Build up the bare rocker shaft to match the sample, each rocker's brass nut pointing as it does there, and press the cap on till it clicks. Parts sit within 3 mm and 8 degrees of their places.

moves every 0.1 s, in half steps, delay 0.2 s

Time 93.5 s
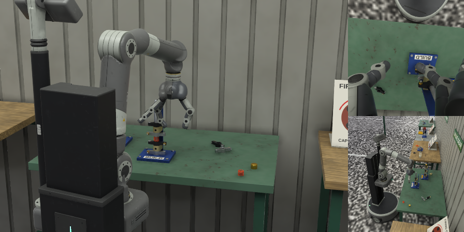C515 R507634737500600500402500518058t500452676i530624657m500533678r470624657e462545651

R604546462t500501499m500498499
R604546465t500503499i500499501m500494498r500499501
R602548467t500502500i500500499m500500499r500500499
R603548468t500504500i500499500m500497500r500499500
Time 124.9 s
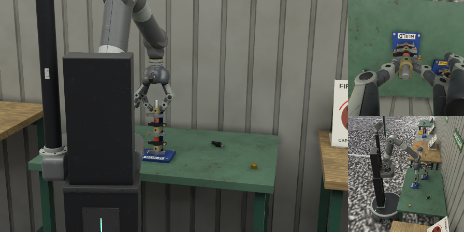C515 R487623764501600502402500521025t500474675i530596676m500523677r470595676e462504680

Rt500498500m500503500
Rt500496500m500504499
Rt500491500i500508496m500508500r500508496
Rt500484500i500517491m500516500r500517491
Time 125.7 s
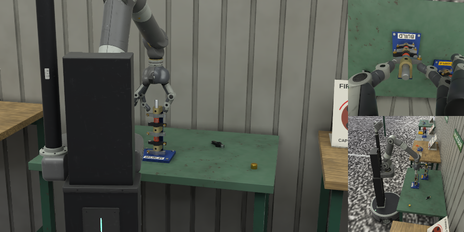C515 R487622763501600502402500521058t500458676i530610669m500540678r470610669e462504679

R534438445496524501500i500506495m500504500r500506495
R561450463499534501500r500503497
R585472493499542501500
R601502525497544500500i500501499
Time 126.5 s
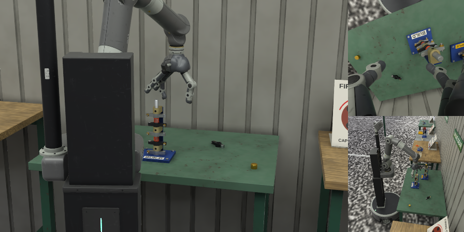C515 R510610756500600500418499558096t500439676i530624657m500559678r470624657e465503677

R575568570501516499500
R569572570501514499500
R563576570501512499500
R560580569501508499500
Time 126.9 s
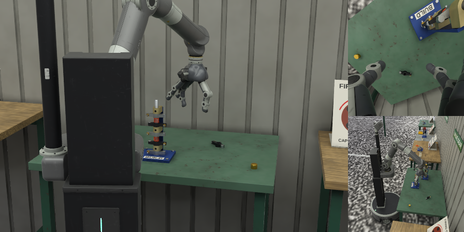C515 R530625773498600499430500572096t500439676i530624657m500559678r470624657e482517702

R558582569503508497500
R555584569503506497500
R552584566503506497500
R547582560
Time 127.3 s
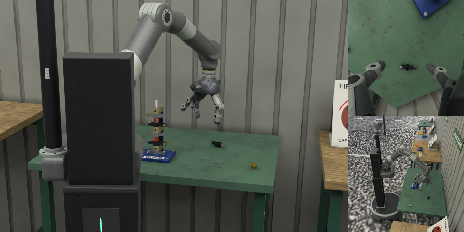C515 R542640785498600498436500576096t500439676i530624657m500559678r470624657e491529714

R537574550503502497500
R527558535504502496500
R516538523
R507516510
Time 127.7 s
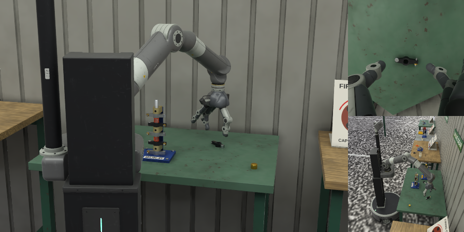C515 R553659799499600498439501579096t500439676i530624657m500559678r470624657e501552728

hold
hold
hold
hold
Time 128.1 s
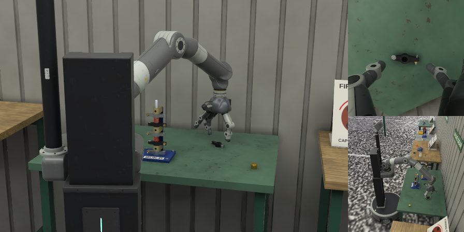C515 R555663801500600500439500579096t500439676i530624657m500559678r470624657e501554729

hold
R499500501
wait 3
R500516500t500505500m500495500
R500532500500502500500
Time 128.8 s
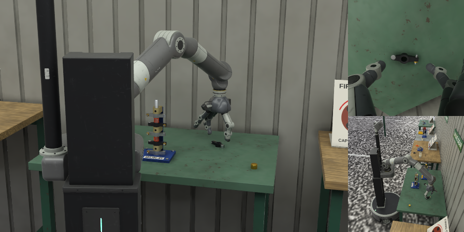C515 R555663801500600500439500579096t500439676i530624657m500559678r470624657e501553729

R500538500m500495500
R500532500m500495500
R499524499t500502500m500495500
R500514500t500503500m500495500
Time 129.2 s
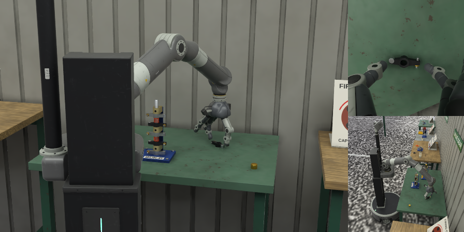C515 R555669801500600500439500580087t500443676i530624657m500554678r470624657e502556730

R500506500t500505500m500495500
Rt500505500m500495500
Rt500500501m500495500
Rt500499500m500495500
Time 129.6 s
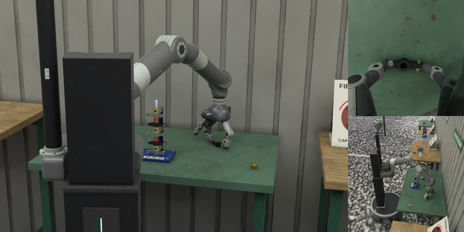C515 R555672801500600500439500580079t500446676i530624657m500548678r470624657e502558730

Rt500503500i500499501m500497500r500500501
Rt500507499i500495504m500493499r500497503
Rt500510499i500493506m500489498r500493506
Ri500492506r500493506
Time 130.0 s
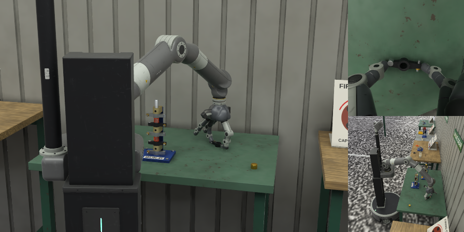C515 R554672801500600500439500580076t500447676i530624657m500546678r470625657e502558730

R499496499500502500500t500509500i500492506m500487499r500492506
R496478493500508500500i500492506r500492506
R494456484500516500500i500492505r500492506
R482430468500528500500i500492505m500487498r500492505
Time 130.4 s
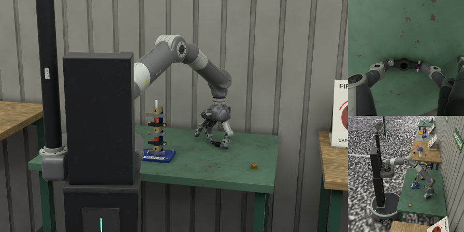C515 R554670800500600500442500581073t500449676i530613666m500545678r470614665e502556730

R470416452500540500500i500492505r500492505
R462410443499546501500i500492505r500492505
R458412439499548501500i500492504r500492505
R455416436499548501500t500509499i500492504r500493503
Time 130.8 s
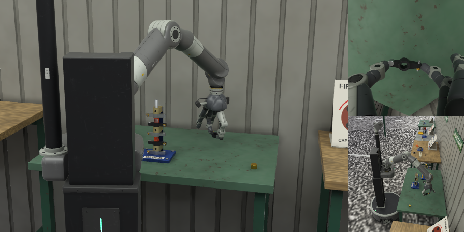C515 R549656793501600501462499592073t500449676i530605671m500545678r470606671e497543725

R451416434499548501500
R448418434499546501500
R445420434497546503500i500498501r500497501
R441422435497544503500
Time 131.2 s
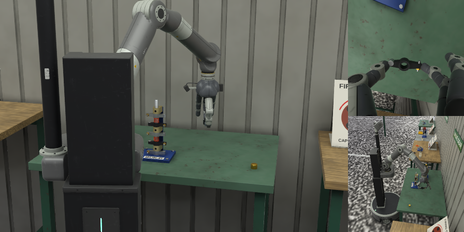C515 R539637779501600501498499600073t500449676i530596676m500545678r470598675e484525712

R439424436497542503500
R434428439496544501500
R428430441496546501500
R420432448499548501500
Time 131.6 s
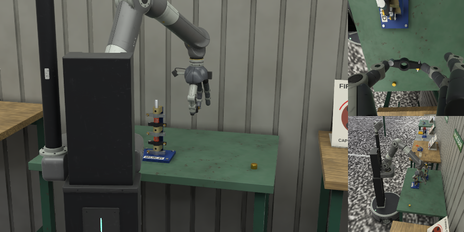C515 R526621765500600501531499595073t500449676i530595676m500545678r470595676e471511696

R419438455499552501500
R421452469497556503500
R426468487497560503500
R435482503497564503500
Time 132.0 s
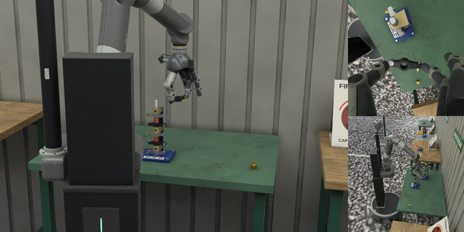C515 R509607754501600501565498576073t500449676i530595676m500545678r470595676e461503677

R444492513499566501500
R457500521499568501500
R463504525499568501500
R470508527499562501500
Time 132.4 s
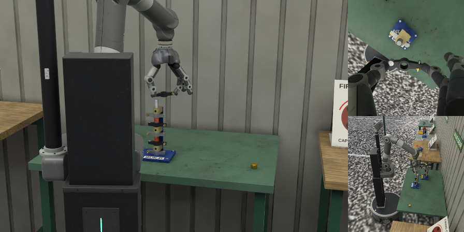C515 R495604755500600501593500536073t500449676i530595676m500545678r470595676e458501669

R478508526500556500500
R483506520501544501500
R489506515501530501500
R494504508
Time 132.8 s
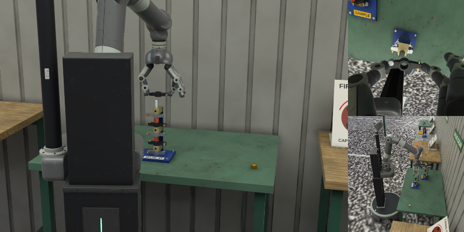C515 R489605761500600500600500490073t500449676i530595676m500545678r470595676e457502673

R497500503500504500500
hold
R501498499
hold
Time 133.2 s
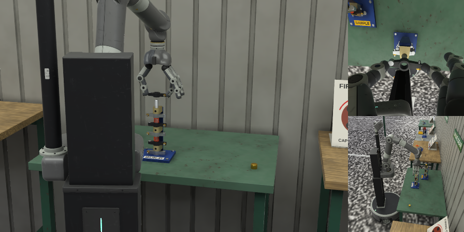C515 R488606762500600500598500480073t500449676i530595676m500545678r470595676e457502675

hold
hold
R501500499
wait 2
R500498500
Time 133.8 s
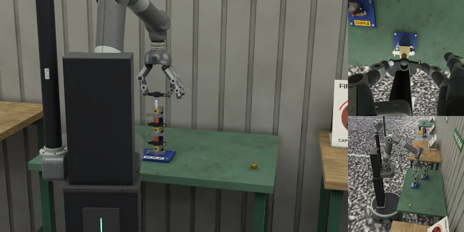C515 R488606762500600500598500480073t500449676i530595676m500545678r470595676e457502675

hold
R499502501501498499500
R496510501501496499500
R496512501501496499500
R499512501
R500510500
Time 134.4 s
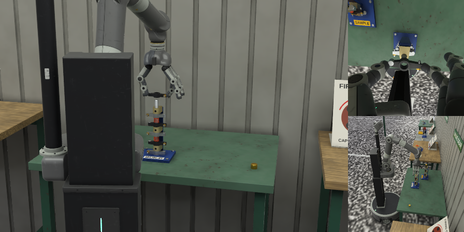C515 R488607762500600500598500482073t500449676i530595676m500545678r470595676e457502675

R500510500
R500510500
R501512499
R501520499
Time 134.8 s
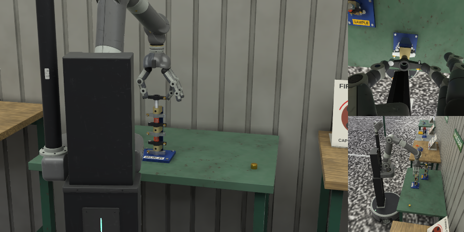C515 R488609762501600501599500483073t500449676i530595676m500545678r470595676e457503676

R500530500
R500530500
R500520500
R500508500
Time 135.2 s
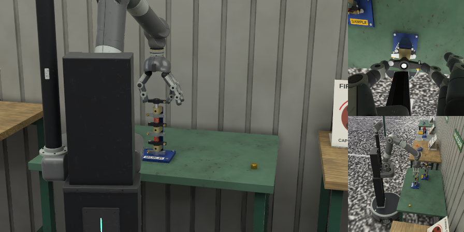C515 R488614762500600501598500483073t500449676i530595676m500545678r470595676e457503678

hold
hold
R500502500t500506500m500490499
Rt500502500m500497500
Rt500499500m500501500
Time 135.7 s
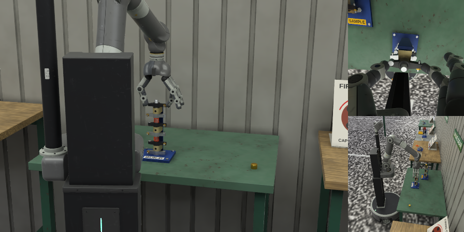C515 R488617762501600501598500483073t500449676i530595676m500545678r470595676e457503679

Rt500498500m500502500
Rt500497500m500503500
Rt500496500m500504500
Rt500490500i500514492m500511500r500514493
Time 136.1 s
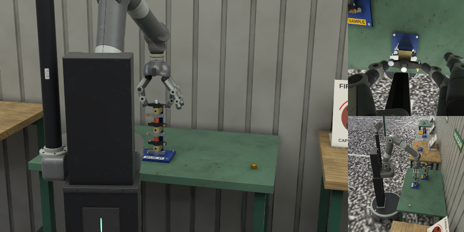C515 R488617762501600501598500483076t500448676i530595676m500547678r470595676e457503679

Rt500493500i500519489r500517491
R499498499t500490500i500527482m500494500r500527482
R498482486t500500499m500489500
R501466472499496501500t500501500m500489500
